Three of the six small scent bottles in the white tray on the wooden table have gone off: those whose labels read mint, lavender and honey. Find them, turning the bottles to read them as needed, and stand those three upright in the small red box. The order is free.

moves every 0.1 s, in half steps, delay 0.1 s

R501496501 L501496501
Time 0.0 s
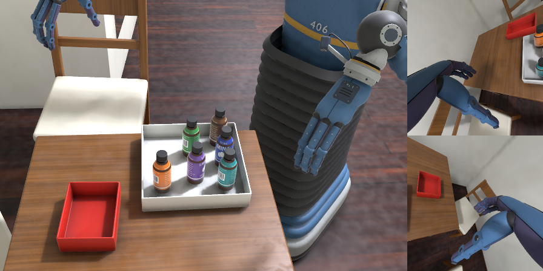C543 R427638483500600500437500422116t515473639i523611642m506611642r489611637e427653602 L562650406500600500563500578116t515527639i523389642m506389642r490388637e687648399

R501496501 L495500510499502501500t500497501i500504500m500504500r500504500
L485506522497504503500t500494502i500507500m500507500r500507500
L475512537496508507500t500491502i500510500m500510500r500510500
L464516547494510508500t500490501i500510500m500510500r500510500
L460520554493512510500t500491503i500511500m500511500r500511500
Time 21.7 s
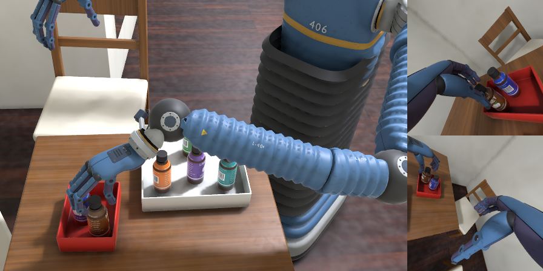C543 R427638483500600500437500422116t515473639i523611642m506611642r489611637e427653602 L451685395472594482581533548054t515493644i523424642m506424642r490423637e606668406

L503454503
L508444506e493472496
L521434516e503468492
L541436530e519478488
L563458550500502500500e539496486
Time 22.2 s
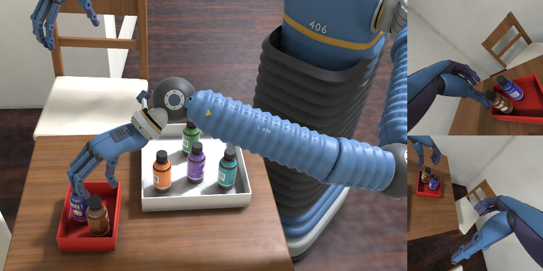C543 R427638483500600500437500422116t515473639i523611642m506611642r489611637e427653602 L454672398472594481581534548054t515493644i523424642m506424642r490423637e607662405

L578482564501502501500e551512485
L585494568501502501500e558518486
L587502569500502500500e557520488
L587504569500502500500e554518491
L585508571e553520492
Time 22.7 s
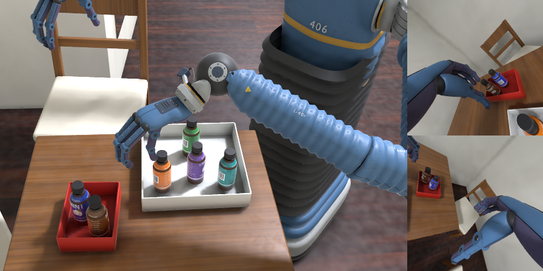C543 R427638483500600500437500423116t515473639i523611642m506611642r489611637e427653602 L474668415470594481581535547054t515493644i523424642m506424642r490423637e621663400

L585508571e551518493
L584510567501502501500e553518495
L577512562
L566514553
L552510541
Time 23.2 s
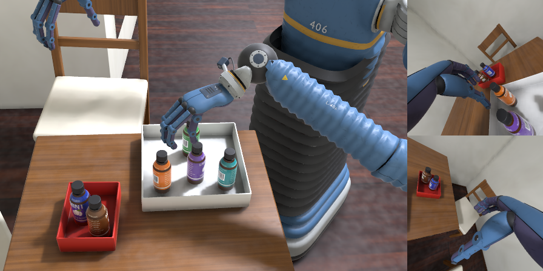C543 R427638483500600500437500422116t515473639i523611642m506611642r489611637e427653602 L496672432468593482581536546054t515493644i523424642m506424642r490423637e636668398

L539508532
L529506522
L519504515
L511500509
hold
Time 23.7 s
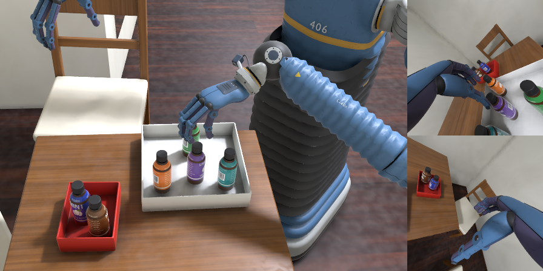C543 R427638483500600500437500422116t515473639i523611642m506611642r489611637e427653602 L504674439469593482581536546054t515493644i523424642m506424642r490423637e641671399

hold
hold
L504516499500502500500t500497500i500503500m500503500r500503500e510508502
L504536499t500495501i500505500m500505500r500505500e517518503
L504542499t500495501i500505500m500505500r500505500e515526505
L503538500t500495500i500505500m500505500r500505500e511526506
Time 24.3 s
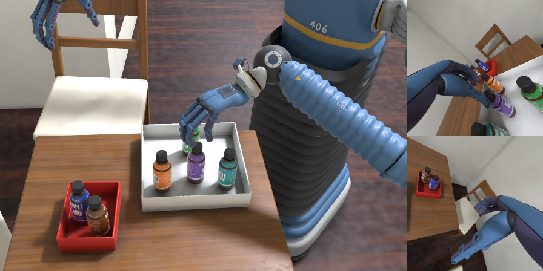C543 R427638483500600500437500423116t515473639i523611642m506611642r489611637e427653602 L504679439469593483582536545047t515490644i523428642m506428642r490427637e643673399

L503528500i500505500m500505500r500505500e505520506
L503516500t500496500i500505500m500505500r500505500e506514503
Lt500495500i500505500m500505500r500505500
Lt500495500i500505500m500505500r500505500
L503496500t500495500i500505500m500505500r500505500
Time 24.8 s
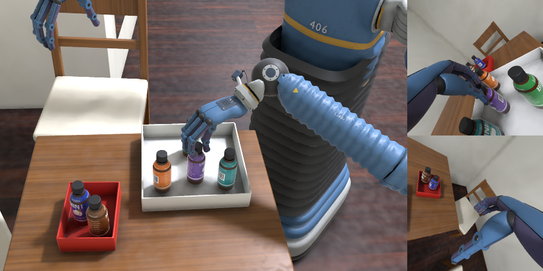C543 R427638483500600500437500423116t515473639i523611642m506611642r489611637e427653602 L504685439469594483582535545034t515484644i523435642m506435642r490434637e644676400

Lt500495500i500506500m500505500r500505500
Lt499500500i500501500m500505500r500505500
Lt500499500i500502499m500501500r500505500
Lt500489500i499507497m500502498r500505500
Lt501477500i498512496m500504498
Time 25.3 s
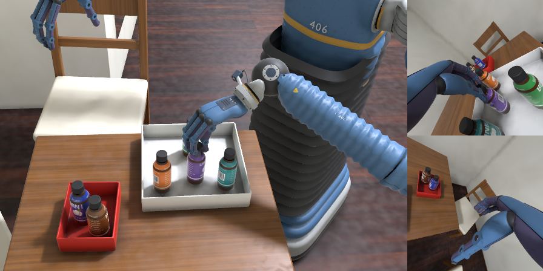C543 R427638483500600500437500422116t515473639i523611642m506611642r489611637e427653602 L504685439469593483582536545026t515480644i523438643m506440643r490442637e644676400

L501496501t502470498i498516494m500508496
L501484501t502473498
L503470500t503474498i497518494m500510496r500501500
L503456500m500511496
L503446500t504475498i497518493
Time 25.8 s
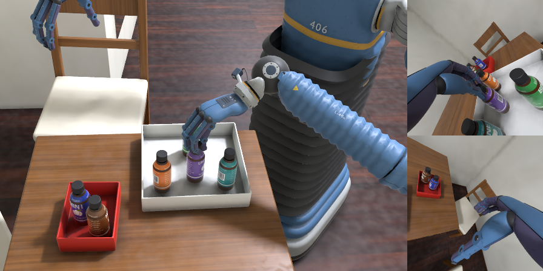C543 R427638483500600500437500422116t515473639i523611642m506611642r489611637e427653602 L504683439469593483582536545021t514474645i524439643m506439642r490445637e644675400

L503426500e485460490
L503410500e479450489
L499396499500502500500e476446489
L490396495e468446492
L462412483499504501500e458456496
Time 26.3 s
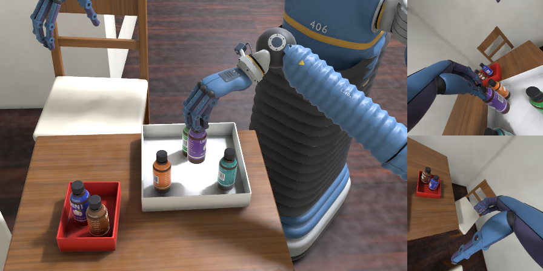C543 R427638483500600500437500423116t515473639i523611642m506611642r489611637e427653602 L503660438469593483582536545020t514474645i524439643m506440643r490446637e637660397

L433438469499506501500e448470502
L414464460501508501500e442484508
L405480457501510501500e442494511
L404494456500510503500e443502512
L405502457500510503500t505475498
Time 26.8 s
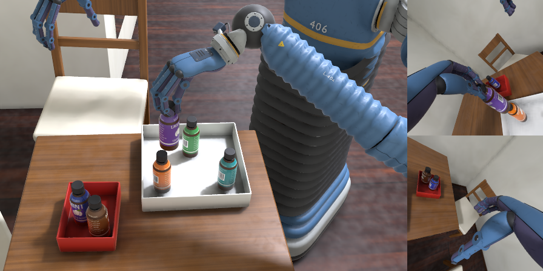C543 R427638483500600500437500422116t515473639i523611642m506611642r489611637e427653602 L482649429468594486585535539020t514474645i524439643m506440643r490446637e622655398

L408512457499510501500
L409524459499508501500
L419546463500508503500
L432566468500506503500e463534519
L449566474500504503500e474532516
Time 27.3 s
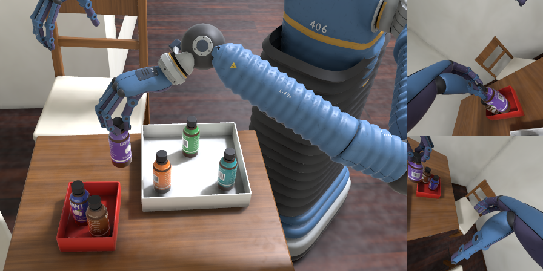C543 R427638483500600500437500423116t515473639i523611642m506611642r489611637e427653602 L460655420467594488588535532020t516475645i524439643m506440643r490446637e610657402

L464554482499504501500
L476538489
L485526492500502503500
L493514496
L499504496t502474498m500509496
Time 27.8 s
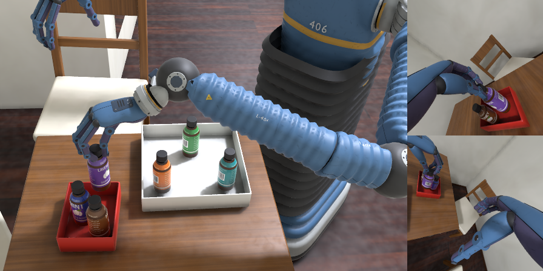C543 R427638483500600500437500423116t515473639i523611642m506611642r489611637e427653602 L449669415466593489589536529020t516475645i524439643m506440643r490446637e605663405

L501498499499500501500
hold
hold
hold
L510512499
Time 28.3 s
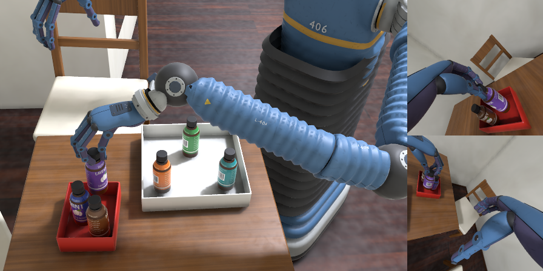C543 R427638483500600500437500423116t515473639i523611642m506611642r489611637e427653602 L449670415465593489588536529020t516474645i524439643m506440643r490446637e605664406

L513528496499500499500
L510542496499500496500
L504544499
L501542501499500499500e500520506
L501532501
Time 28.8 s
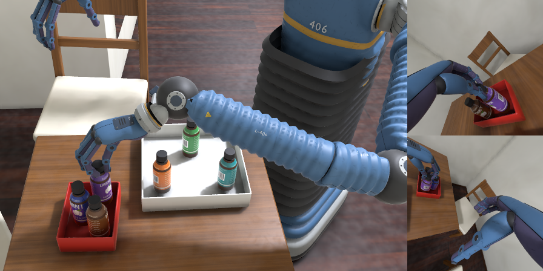C543 R427638483500600500437500422116t515473639i523611642m506611642r489611637e427653602 L450680414467594488589535529020t516474645i524439643m506440643r490446637e607668406

L504520502
L504512502
L503504500
hold
hold
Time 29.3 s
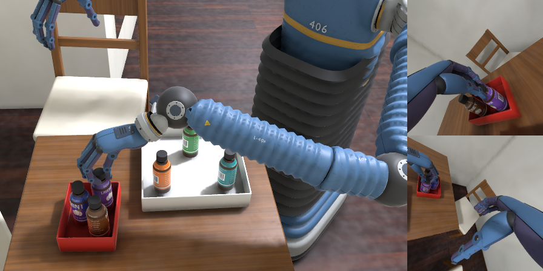C543 R427638483500600500437500422116t515473639i523611642m506611642r489611637e427653602 L450685414467594488589535529020t516474645i524439643m506440643r490446637e608671406

hold
hold
hold
L503494500
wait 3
Lt501487499i498509497m500505498
L504498502t499500500i500501500m500501500
Lt500501500i500499500m500499500r500499500
hold
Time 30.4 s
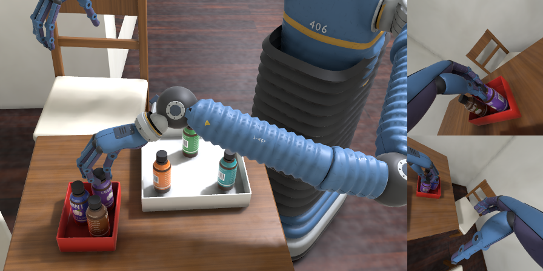C543 R427638483500600500437500422116t515473639i523611642m506611642r489611637e427653602 L450685414467594488589535529022t516476645i524438643m506440643r490446637e608671406

Lt501499500i500499499m500499499r500498500
L500494500t501500500m500499499r500498500
L501484501t500504501i500495500m500495500r500494500
L503472500t499510500i499492500m500491500r500489500
L503462500t499514499i499490500m500490500r500489500
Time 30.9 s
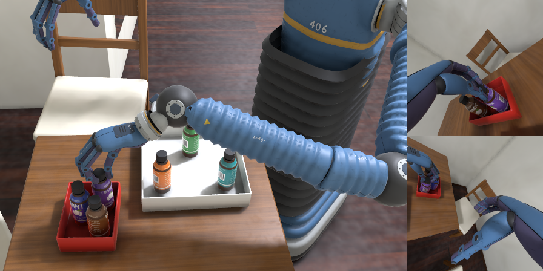C543 R427638483500600500437500422116t515473639i523611642m506611642r489611637e427653602 L450683414467594488589535529030t516480645i524434643m506435643r490441637e607670406

L504454502t499513498i499491499m500490499r500488500
L506438503t500511498i500491500m500491500r500487500e490468495
L513424505t500510498i500491500m500490500r500487500e493460493
L531418515t500508499i500492500m500492500r500488500e506462489
L549422526t500505499
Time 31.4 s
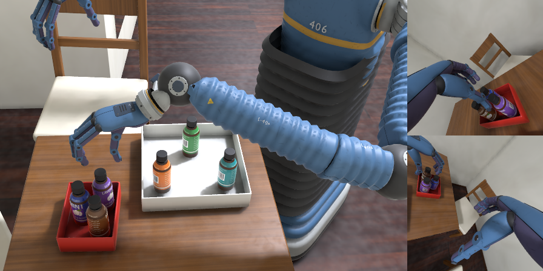C543 R427638483500600500437500422116t515473639i523611642m506611642r489611637e427653602 L453666416467594488589535529068t515500643i523417642m506417642r490418638e608661404

L565434535
L575448539
L571462538
L560470532e533490488
L546476526
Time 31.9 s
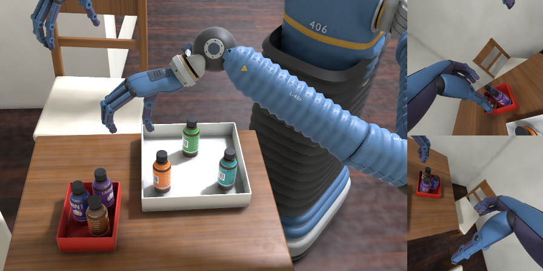C543 R427638483500600500437500423116t515473639i523611642m506611642r489611637e427653602 L470654425467594487589535529072t515502642i523415642m506415642r490415638e618657400

L535482517
L521490511
hold
hold
hold
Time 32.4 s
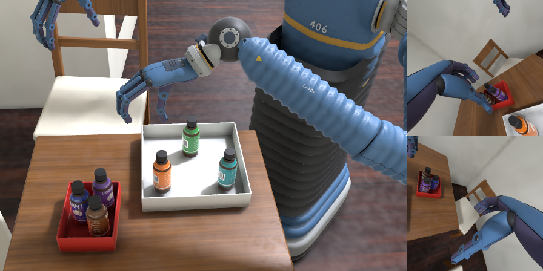C543 R427638483500600500437500422116t515473639i523611642m506611642r489611637e427653602 L474652427467594488589535529072t515502642i523415642m506415642r490415638e620656399

hold
hold
hold
hold
hold
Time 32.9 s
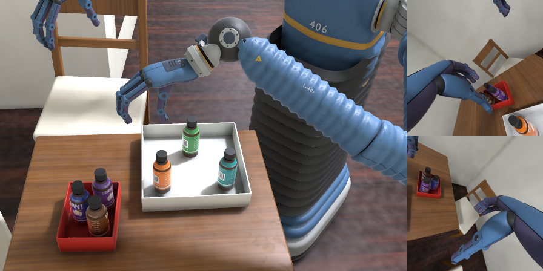C543 R427638483500600500437500422116t515473639i523611642m506611642r489611637e427653602 L474652427467594488589535529072t515502642i523415642m506415642r490415638e620656399

L503496500
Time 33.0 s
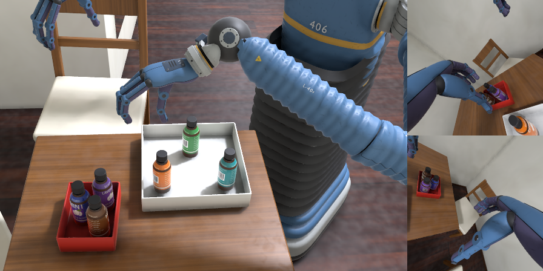C543 R427638483500600500437500422116t515473639i523611642m506611642r489611637e427653602 L474652427467594488589535529072t515502642i523415642m506415642r490415638e620656399

done
